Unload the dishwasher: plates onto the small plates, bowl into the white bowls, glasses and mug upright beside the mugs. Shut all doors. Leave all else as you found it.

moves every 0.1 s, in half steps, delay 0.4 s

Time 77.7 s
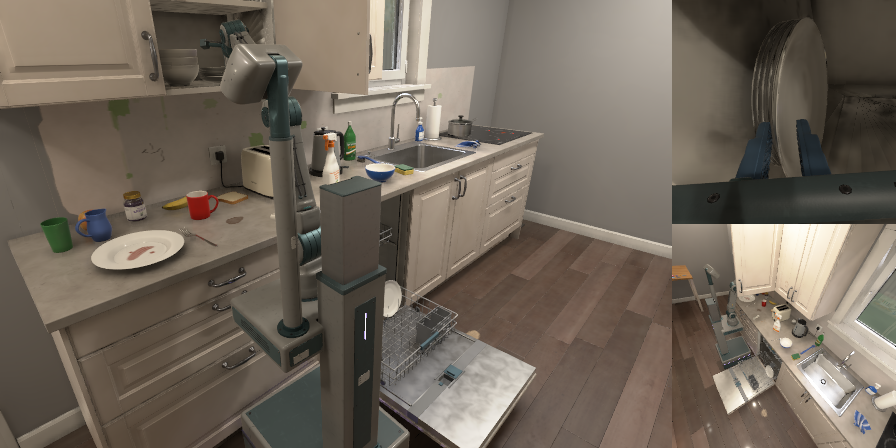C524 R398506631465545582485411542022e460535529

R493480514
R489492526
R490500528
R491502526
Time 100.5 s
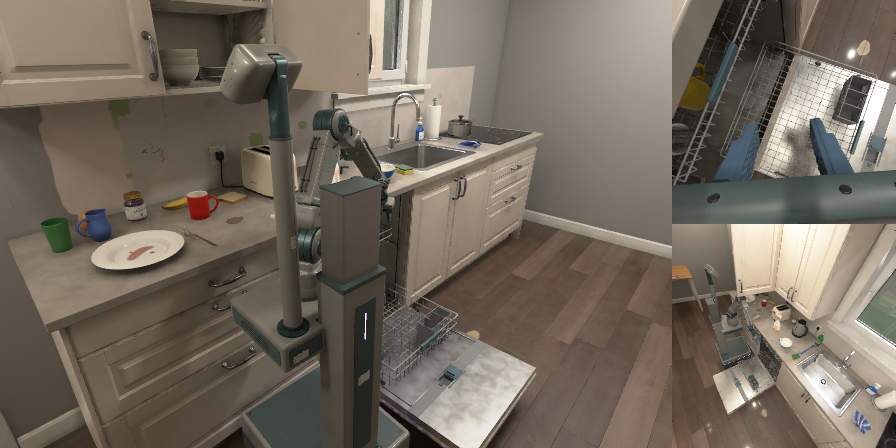C524 R547664633512588546593506464046e494547559

R443570567522526541500e558576535
R443558567519524536500e537570538
R447542560515520529500e519558536
R457530544511514523500
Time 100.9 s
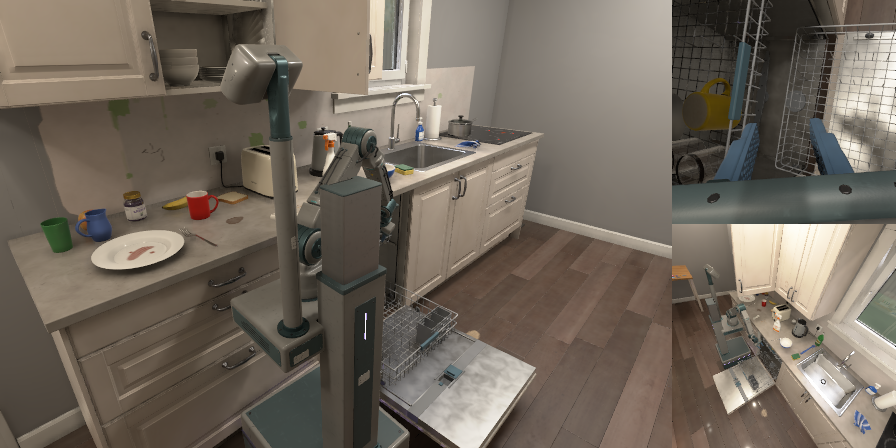C524 R540689643490580560574546451046e521567569

R476514526506508513500
hold
hold
R498498499
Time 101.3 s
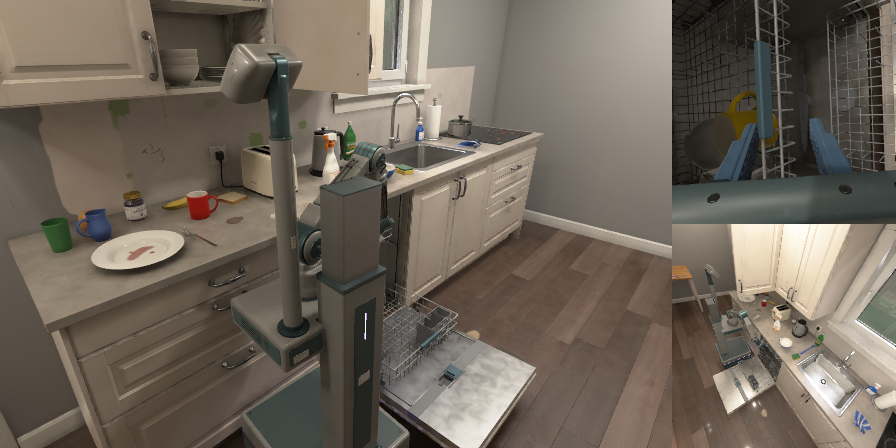C524 R530699655483570569554565447046e526579576

R497502503
R490512522
R484524541
R478532552
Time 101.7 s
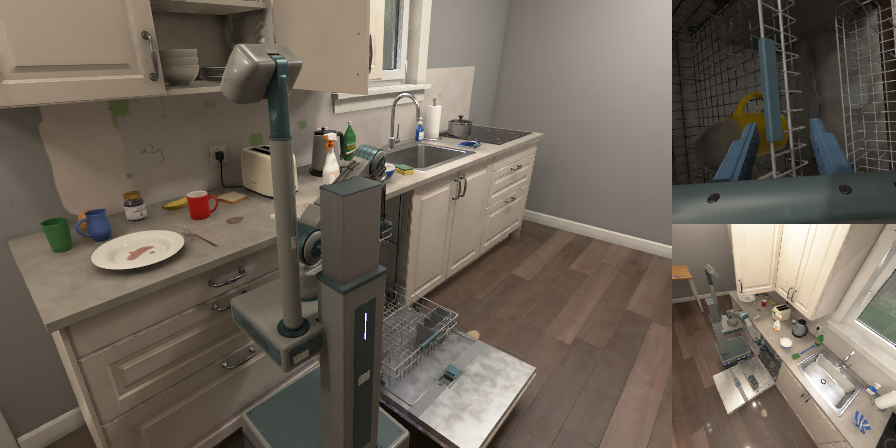C524 R529699656483569570552567447046e526581576

R477534553501498498500
R482534547
R488534540e498542523
R492532535
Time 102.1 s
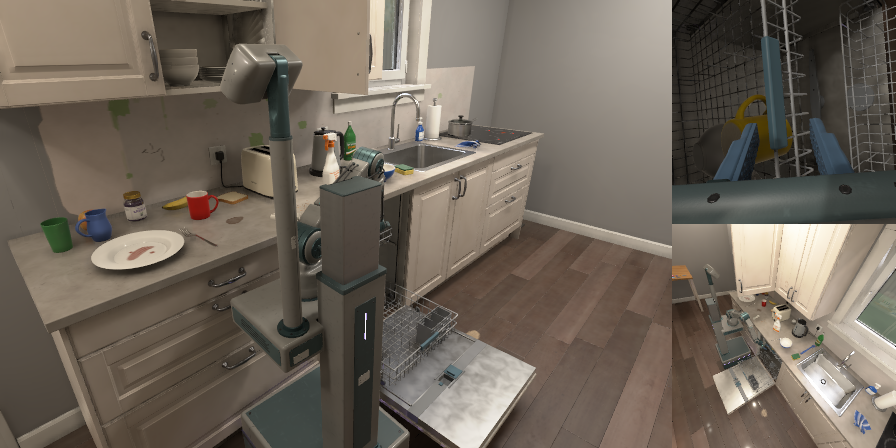C524 R526703663482569570552567447046e524586581

R494528530
R493516519
hold
hold
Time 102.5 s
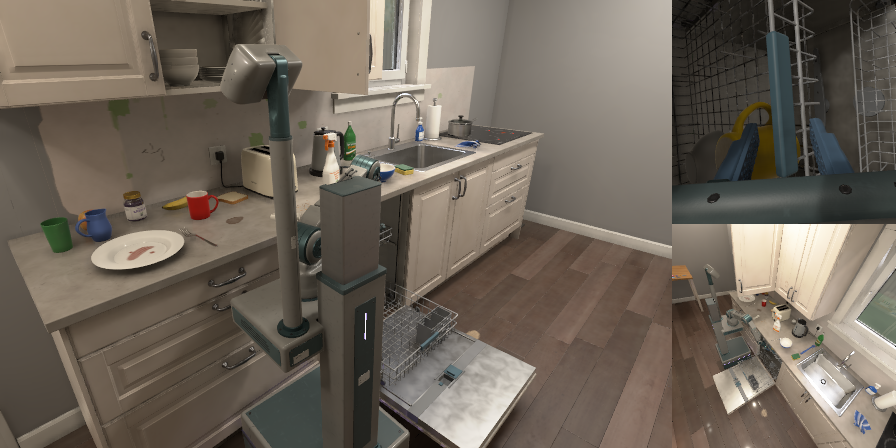C524 R523710671482569570553567448046e523592586

R501500498500500500460
R500500500500500500460
R500500500500500500465
hold
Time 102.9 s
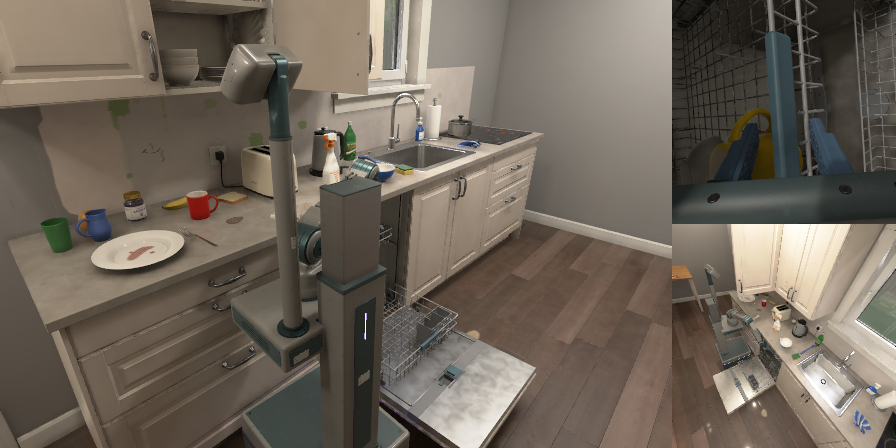C524 R522713674482569570553567448046e523597588

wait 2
R519500481
R538500463
R558498442e538492469
R562498437e545492463
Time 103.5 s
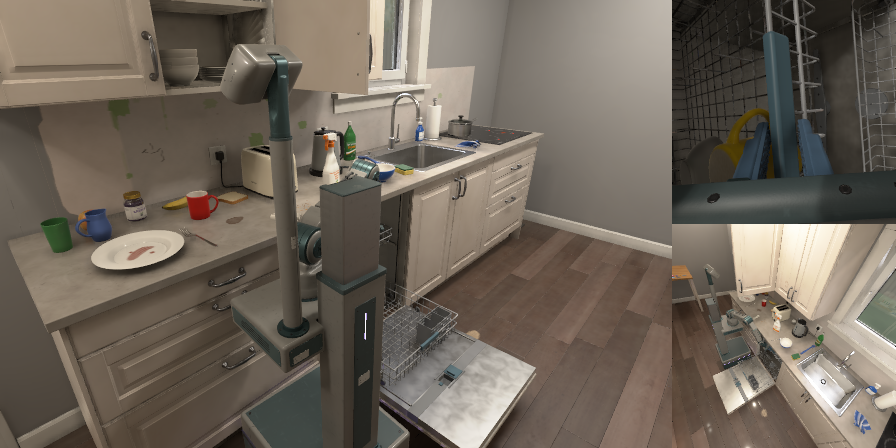C524 R522713674483569570553567447025e523597588

R565498434
R570498431
R574498428
R574498426
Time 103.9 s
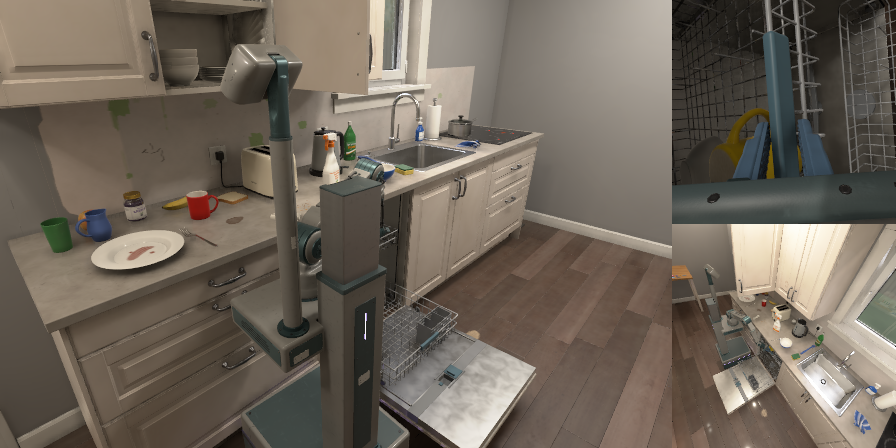C524 R530713666482569570553566447025e526595585

R574498428
R574498428503500499500
R573498430e539502454
R573498430
